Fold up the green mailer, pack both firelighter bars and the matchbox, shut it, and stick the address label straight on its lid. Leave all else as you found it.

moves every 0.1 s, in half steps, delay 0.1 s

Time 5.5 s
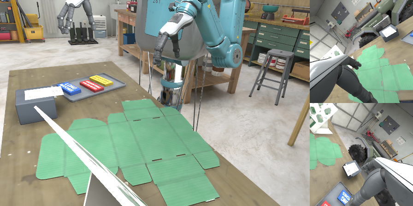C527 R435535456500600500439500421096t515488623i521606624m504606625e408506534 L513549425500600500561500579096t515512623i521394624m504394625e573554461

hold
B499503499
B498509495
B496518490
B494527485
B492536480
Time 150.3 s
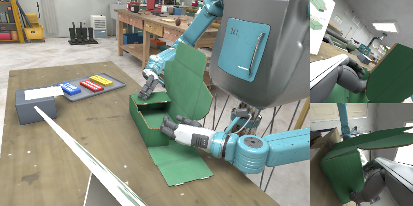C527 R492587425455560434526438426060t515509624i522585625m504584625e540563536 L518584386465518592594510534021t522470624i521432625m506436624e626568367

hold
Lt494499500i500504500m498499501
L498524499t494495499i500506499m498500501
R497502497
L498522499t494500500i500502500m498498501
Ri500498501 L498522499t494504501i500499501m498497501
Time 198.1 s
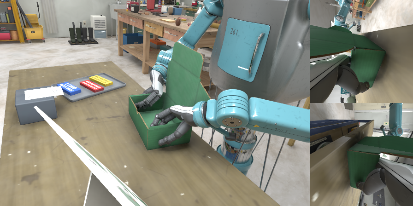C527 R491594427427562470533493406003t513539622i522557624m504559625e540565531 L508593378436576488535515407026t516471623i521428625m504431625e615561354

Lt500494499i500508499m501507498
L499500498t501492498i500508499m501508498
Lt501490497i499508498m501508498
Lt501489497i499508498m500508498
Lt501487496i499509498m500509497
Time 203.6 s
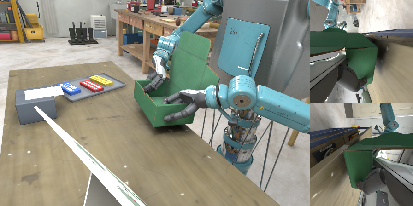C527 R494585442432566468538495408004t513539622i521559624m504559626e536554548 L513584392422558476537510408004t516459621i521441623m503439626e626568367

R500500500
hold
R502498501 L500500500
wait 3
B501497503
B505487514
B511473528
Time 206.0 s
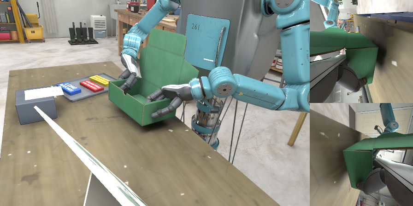C527 R470585438444566450563495423004t513539622i521558624m504559626e480554551 L503584395433558455562511422004t516459621i521441623m503439626e618568404

hold
R500514500 L500514500500500500500
R500526500 L500526500t503480491m501512495
R500532500 L500532500
R500530500t500515494 L500530500
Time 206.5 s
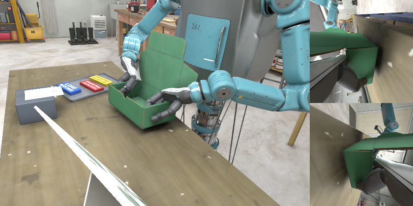C527 R470589438444566450563495423004t513539622i521558624m504559626e480555551 L503588395433558455562511422004t516459621i521441623m503439626e619568404

R502526501 L500526500
R502520501 L502520499
hold
Rt501518492i499489495m500491496 L500504500
R501506502t502521490i499487494m500490495
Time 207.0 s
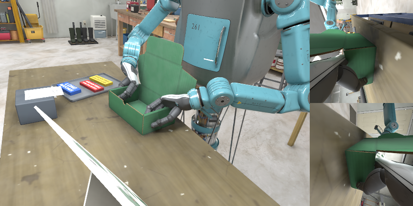C527 R470593438444566450563495423004t512539622i521558624m504559626e482556551 L503593395433559455562511422004t517459621i521441623m504440626e619568404

Rt503524488i499485493m501489494
Rt502518492i499489495m501492496 Lt501484493i500509496m501509496
R500502500503500497500t501506498i500496499m500497499 L499502498499500498500t500495498i500503499m500503499
R499500498505500495500t500499500i500501500m499500500 L499500498502500493500t500501500i500499500m500499500
R498498494506498492500t500498500i500501500m500501500 L499498498505498488500t500501500
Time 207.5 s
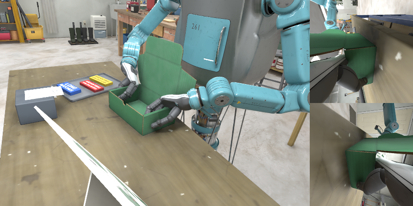C527 R470594438445567450563495423005t512539622i521559624m504559626e481556550 L503593395434562456562510422005t517460621i521440623m504439626e619568404

R498496492506498490500t500498500i500502500m500502500 L502496499508498485500t500502500i500498500m500498500
R498494492506500490500t500498500i500503500m500503500 L502496499510498483500t500502500i500498500m500498500
R500494494506500490500t500494501i500506501m500507500 L502498499510500483500t500508501i500493501m500493500
R500496494506498490500t502488501i500511501m500511500 L500498500508500485500t499514502i500489501m500491499e480502495
R498494494504498493500t502488501 L500496500505500488500i500491501
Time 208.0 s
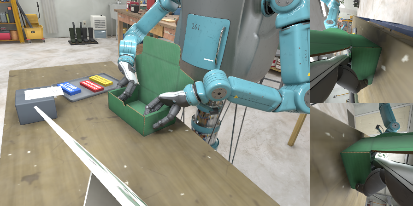C527 R470593436452574454563493423016t512533623i521564625m504565626e477554547 L504593395444574461563508423016t517466622i521435624m504434626e614568401

R499484498t502491501i500505500m500505499 L500484500503500495500t499509502
R501468502501500498500t502496501 L502468501t499504501i500500501m500499500
R503442503 L505444503502500499500
R500424506499504498500 L506424498504496499500
R490422517500518485500 L513420486514482498500
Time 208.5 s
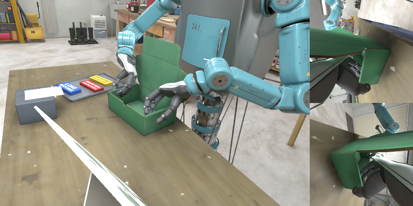C527 R470584436454577455564493423033t515523624i521571625m504571625e474551546 L505584395447577463564507423034t516477624i521429625m504428625e611567399

R478430527499532473500i500501501 L522430475528470495500e487500499
R472448533499540465500 L528448465536462494500
R466464536498542461500 L529464461538456494500
R464472537499544459500 L528472459538454494500
R464472537500546461500 L528472459540454493500
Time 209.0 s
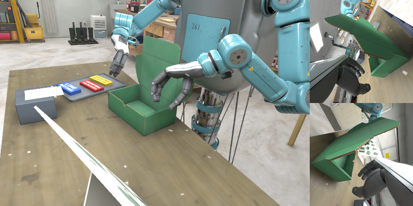C527 R464569445465588467532478408034t515523624i521572626m504572625e473547551 L512569387462588472585522452034t515477624i521429626m504428625e609567398

R464472537500546461500 L530474457540456493500
R462474537498544461500 L530472457538456494500e484502500
R462474537498544461500 L530472457538456494500e479502499
R463474539500544461500 L530474459540454493500
R466476536500544463500e503494512 L530476459537456492500
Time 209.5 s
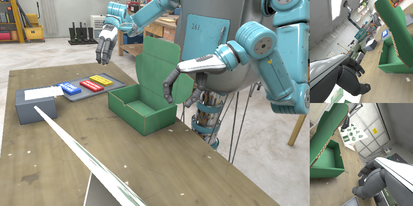C527 R455562455488596476483474405034t515523624i521572626m504572625e473545557 L520562377474596493597526499034t515477624i521429626m504428625e606568399

R468478534499540465500e503496510 L527478462533460493500
R474482528499532473500 L521482469526468495500
R482488519499522482500 L513488480518478497500
R492494508499510490500 L508494490510490497500
hold
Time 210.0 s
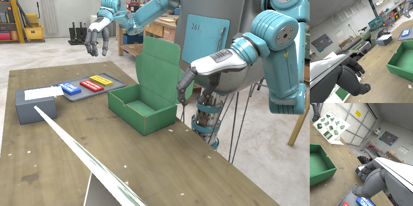C527 R449557462506597476451482415034t515523624i521572626m504572625e473543560 L526557370478597510593518533034t515477624i521429626m504428625e602567396

L500500500500500500500
R500500500501500502500 L500500500
hold
hold
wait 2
R497504513504502501500t500494500i500505500m500505501
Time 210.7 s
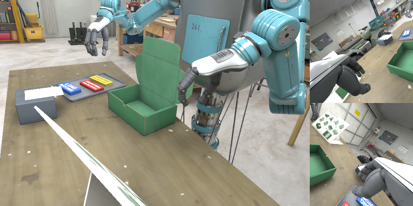C527 R449557462506597476450482415034t515523624i521572626m504572625e473543560 L526557369478597511593517533034t515477624i521429626m504428625e602566396

R492510533509506502500t500489500i500510500m500511501
R487518558513512503500
R482526579519516503500t500493500
R479534597524518504500
R477542599526518503500e531462560
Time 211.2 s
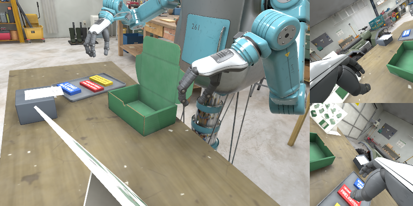C527 R446562477502599488443491419055t515512625i521581626m504582626e476538568 L526557369478597511593517533034t515477624i521429626m504428625e602566396

R484558577519514503500i500501500
R490572546513508501500
R496566522506504500500
R498546507
R500524500
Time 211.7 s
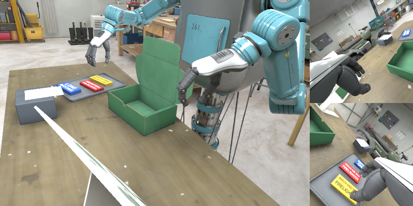C527 R443578492501600500436500424056t515511625i521582626m504582626e484535578 L526557369478597511593517533034t515477624i521429626m504428625e602566396

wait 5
R502500499
hold
hold
hold
R500516500
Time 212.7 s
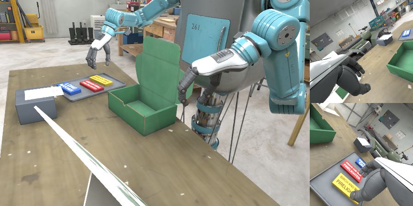C527 R443579492500600500436500424056t515511625i521582626m504582626e485537578 L526557369478597511593517533034t515477624i521429626m504428625e602566396

R500534500
R500550500
R500560500
R500556500
R500542500
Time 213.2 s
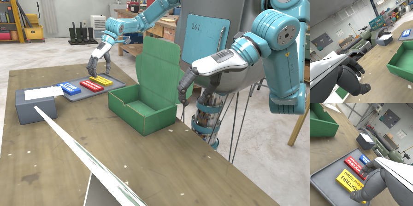C527 R443591492500600500436500423056t515511625i521582626m504582626e488541577 L526557369478597511593517533034t515477624i521429626m504428625e602566396

R500528500
R500520500
R500510500
R500504500
hold
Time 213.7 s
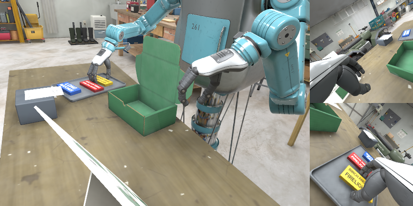C527 R443597492500600500436500424056t515511625i521582626m504582626e490544575 L526557369478597511593517533034t515477624i521429626m504428625e602566396

Rm501500500
Rm501500499
hold
Rt500506500i500495500m500495500
Rt500510500i500490500
Rt500505500i500495500
Rt500504500i500494500m500495500
Rt500501500m500499500
Rt500506499i500494499m500498499
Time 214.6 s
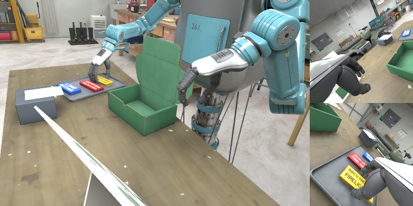C527 R443597492500600500436500424043t515517625i521575626m504576626e490544575 L526557369478597511593517533034t515477624i521429626m504428625e602566396

Rt501512498i500492498m500498499
Rt501514498i500491498m500497499
R500490500t501514497i500490498m500496499
R500474500
R500450500
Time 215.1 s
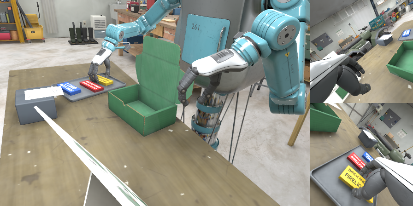C527 R443595492500600500435500424040t515519624i521574626m504575625e490544576 L526557369478597511593517533034t515477624i521429626m504428625e602566396

R500422500m500496499
R506408490500492500500
R518412474500476500500
R527434462500460500500
R533466454500448500500
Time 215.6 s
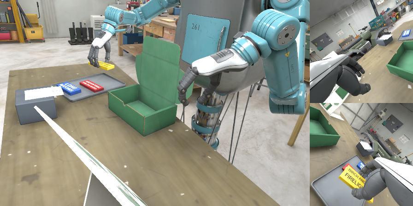C527 R445575488500600500445500417040t515519624i521574626m504575625e483535577 L526557369478597511593517533034t515477624i521429626m504428625e602566396

R535488447500444500500
R537496446499444498500
R539496446499444498500
R539498446500442500500
R537498444498442501500
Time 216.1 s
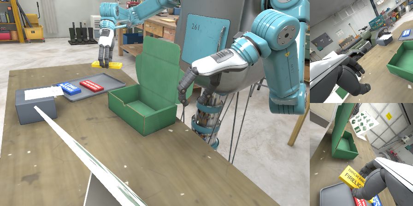C527 R455572474500600501493501400040t515519624i521574626m504575625e474535568 L526557369478597511593517533034t515477624i521429626m504428625e602566396

R537496446498444501500t502513498
R537496446500444500500
R539496446500442500500
R539496446499442498500
R537496446499444498500
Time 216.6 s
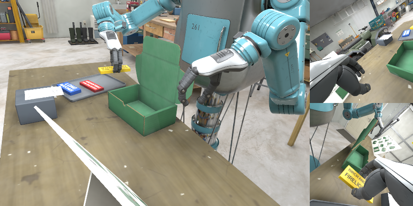C527 R465571460500600500546500411040t515519624i521574626m504575625e467542549 L526557369478597511593517533034t515477624i521429626m504428625e602566396

R537496446500444500500
R539496446500444500500
R539498446500444500500
R537496446498444501500
R537496446498444501500
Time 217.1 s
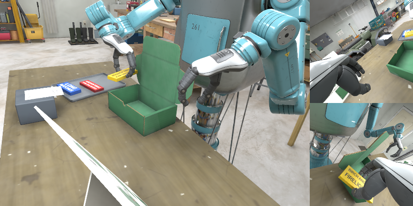C527 R476570445500600500584500446040t515519624i521574626m504575625e464544524 L526557369478597511593517533034t515477624i521429626m504428625e602566396

R537496446500444500500
R539496446500444500500
R539496446500444500500e508460409
R538500448500444500500e507446413
R536504449498446501500e514442415
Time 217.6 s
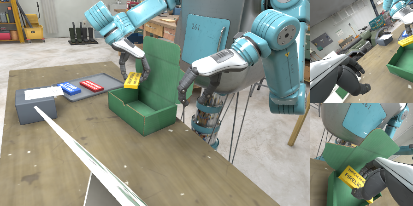C527 R486570431501600500600499496040t515519624i521574626m504575625e466538498 L526557369478597511593517533034t515477624i521429626m504428625e602566396

R533514456498452501500e521452424
R527530463498462501500e526468435
R516544475500474500500e529488455
R507554488501486502500e524506475
R503560495
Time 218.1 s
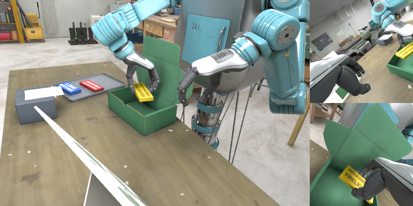C527 R493577421501600501595499532040t515519624i521574626m504575625e472527480 L526557369478597511593517533034t515477624i521429626m504428625e602566396

R501564498498498501500
R500558500
R500550500
R501538502
R500526500
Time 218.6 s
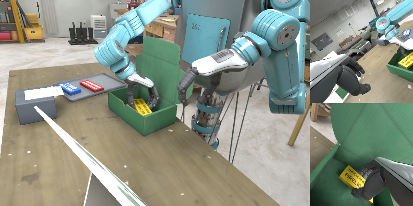C527 R493592421500600500594500533040t515519624i521574626m504575625e477533477 L526557369478597511593517533034t515477624i521429626m504428625e602566396

R500518500
R500516500
R500512500
hold
hold
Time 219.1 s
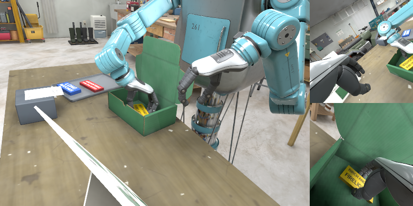C527 R493597421500600500594500533040t515519624i521574626m504575625e479534477 L526557369478597511593517533034t515477624i521429626m504428625e602566396

hold
Rt501507499i499495499m500498500
Rt500499500i500499500m500499500
Ri500501500m500501500
Rt500499500i500502500m500502500
Rt500499500i500503500m500503500
Rt500498500i500503500m500503500
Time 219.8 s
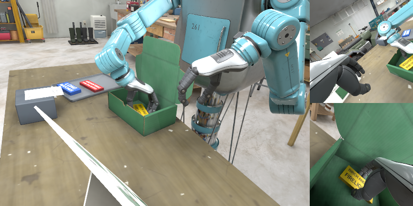C527 R493597421500600500594500533044t515517624i521575626m504576625e479534477 L526557369478597511593517533034t515477624i521429626m504428625e602566396

Rt500493500i500507500m500506500
Rt500494500
Rt500496500
hold
hold
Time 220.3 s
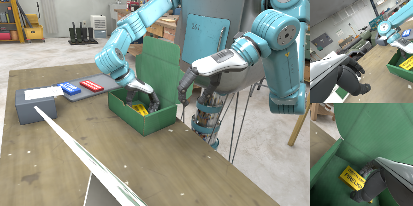C527 R493597421500600500594500533057t515511624i521583626m504583625e479534477 L526557369478597511593517533034t515477624i521429626m504428625e602566396

hold
R500492500
R500478500
R500456500
R500432500
R500416500
R498408501e470454504
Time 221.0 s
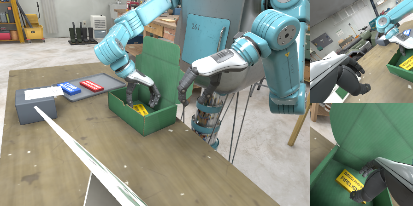C527 R493588421500600500594500533057t515511624i521583626m504583625e476532478 L526557369478597511593517533034t515477624i521429626m504428625e602566396

R484418517502496499500e462446512
R459438538502490499500e454446529
R436462561500484500500e448452545
R421482575499480498500e451464557
R414494581501478498500e458474559
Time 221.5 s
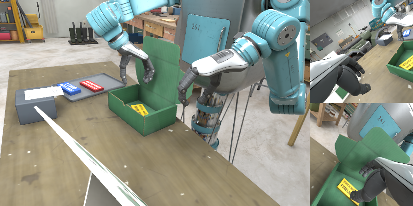C527 R485569428499600500592501539057t515511624i521583626m504583625e465519485 L526557369478597511593517533034t515477624i521429626m504428625e602566396

R413498582502476499500e464470558
R413498582500476500500e466460559
R413496582500478500500e471458554
R413498582501478502500e477462552
R412498580501478502500e482462546
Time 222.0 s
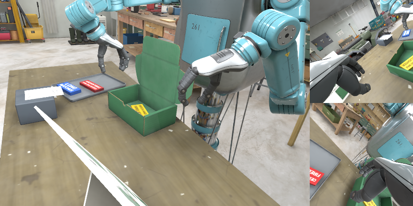C527 R462568450501600499582500558057t515511624i521583626m504583625e455510501 L526557369478597511593517533034t515477624i521429626m504428625e602566396

R413498582502476499500e487470543
R413498582502476499500e491482542
R426516570501480502500
R451548547501488502500
R475562521500494500500
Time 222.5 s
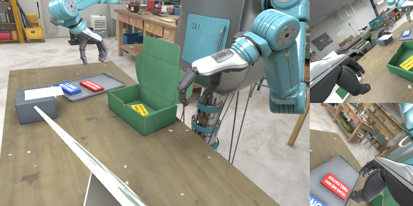C527 R439568472500600500568500573057t515511624i521583626m504583625e451504512 L526557369478597511593517533034t515477624i521429626m504428625e602566396

R491552506
R500530500
R502512499
hold
hold
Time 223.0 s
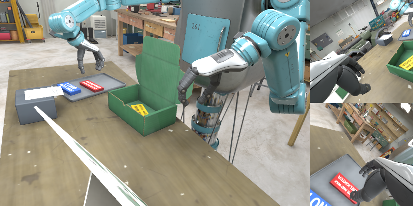C527 R436579475501600500566500575057t515511624i521583626m504583625e452510512 L526557369478597511593517533034t515477624i521429626m504428625e602566396

R498516501
R498534501
R498552501
R496560501
R496554501
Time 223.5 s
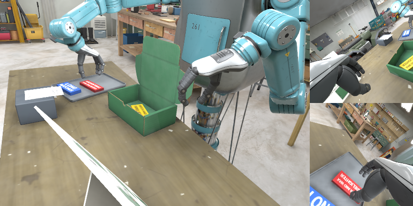C527 R435586475501600500566500575057t515511624i521583626m504583625e453513510 L526557369478597511593517533034t515477624i521429626m504428625e602566396

R498542501e508516483
R498530501501498502500
R500520500
R500510500
hold
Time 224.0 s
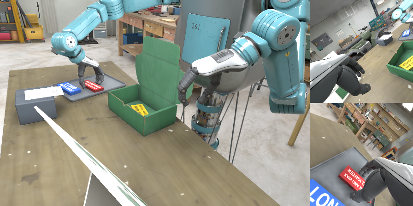C527 R435596475500600500566500575057t515511624i521583626m504583625e455518506 L526557369478597511593517533034t515477624i521429626m504428625e602566396

hold
Rt500504500i500497500m500497500
Rt500506500i500492500m500492500
Rt500506500i500490500m500490500
Rt500505500i500495500m500495500
Rt500504500i500496500m500496500
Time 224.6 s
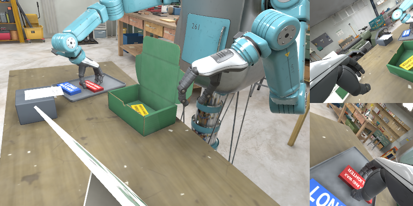C527 R435597475500600500566500576044t515516624i521575626m504575625e455519506 L526557369478597511593517533034t515477624i521429626m504428625e602566396

Rt500501500m500499500
Rt500506499i500494499m500498499
Rt501511498i500492498m500497499
R500498500t501513498i499492498m500496499
R500484500t501514498i499491498m500495499
R500466500
R500440500
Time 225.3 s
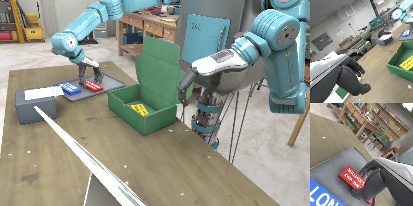C527 R435595475500600500566500576040t515518624i521573625m504573625e455518507 L526557369478597511593517533034t515477624i521429626m504428625e602566396

R503416497
R516406481500504500500
R533414462500508500500e495456495
R558446439499512498500e501474475
R575476419501514498500e511496449
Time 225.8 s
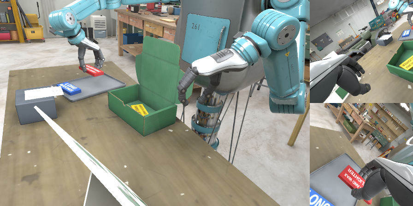C527 R438575471499600500568501574040t515518624i521573625m504573625e452507510 L526557370478597511593517533034t515477624i521429626m504428625e602566396

R581492409501516498500e518506437
R583494409500516500500e522506436
R583496411500516500500e526508437
R583494411500516500500e531508431
R583494409499518498500e537506430
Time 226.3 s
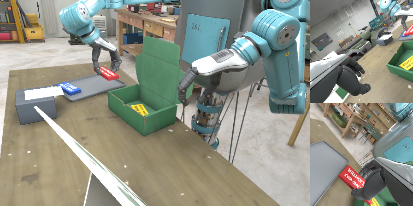C527 R460571448500600501577500563040t515518624i521573625m504573625e457508495 L526557369478597511593517533034t515477624i521429626m504428625e602566396

R583494409498518499500e541506431
R582494411498516501500e547506431
R577496417498514501500e552506434
R564510431498512501500e551510443
R548528448500510500500e549518453
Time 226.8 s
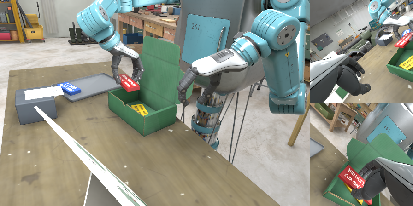C527 R482570424500600500586500551040t515518624i521573625m504573625e469509476 L526557369478597511593517533034t515477624i521429626m504428625e602566396

R529544469e541526468
R514554484e533530483
R505560495498502501500e523532487
R501560498
R500550500
